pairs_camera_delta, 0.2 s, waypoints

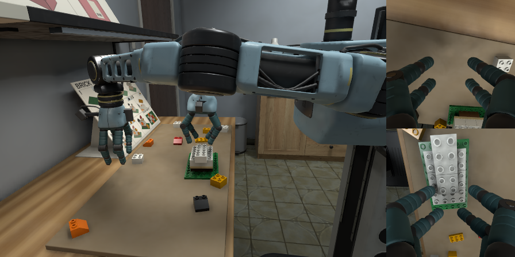R 24 27 708, -2 95 33, -99 -6 12, 45, tips 18 -29 130, 19 32 131, -19 18 128, -19 -19 128. L -198 68 637, 4 95 32, 0 -32 95, 46, tips 18 31 131, 19 -31 131, -19 -31 131, -19 31 131. Base. Camera 1157, -4 -95 -32

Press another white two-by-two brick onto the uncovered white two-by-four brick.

R: position x=-25 y=-15 z=+23 rotation rx=+1.8 ry=+22.9 rz=+7.1 grip=+2 thumb thumb_x=+0 thumb_y=-2 thumb_z=+1 index index_x=+0 index_y=-1 index_z=+0 middle middle_x=+0 middle_y=+11 middle_z=+3 ring ring_x=+0 ring_y=-11 ring_z=+3 | L: position x=+0 y=+0 z=+0 grip=+1 thumb thumb_x=+0 thumb_y=+0 thumb_z=+0 index index_x=+0 index_y=+0 index_z=+0 middle middle_x=+0 middle_y=-1 middle_z=+0 ring ring_x=+0 ring_y=+0 ring_z=+0 | base forward=+0 left=+0 turn_left=+0.0
